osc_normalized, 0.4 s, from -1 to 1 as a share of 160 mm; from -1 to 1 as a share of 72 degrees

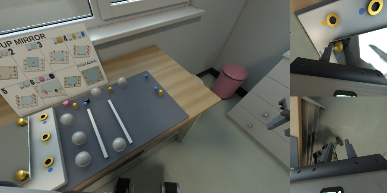R 301 -384 155, 0 0 -100, -38 -92 0, 36. L 39 521 67, 0 0 -100, 99 12 0, 36. Base. Head 5 52. Camera 115 6 509, 61 5 -79, 8 -100 0

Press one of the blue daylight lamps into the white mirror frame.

[0.000, 0.000, 0.000, 0.000, 0.000, 0.000, 0.35, 0.134, -0.053, 0.187, 0.000, 0.000, -0.015, 0.35, 0.000, 0.000, 0.000, 0.000, 0.000]
